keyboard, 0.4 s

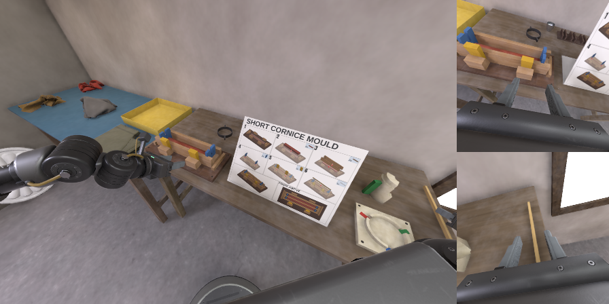R 801 542 235, 39 55 74, 88 0 -47, 46. L -201 423 388, 37 61 70, 88 0 -47, 54. Base. Camera 589, 0 69 72, 100 0 0

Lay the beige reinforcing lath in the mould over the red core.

R> d6 f24 w10
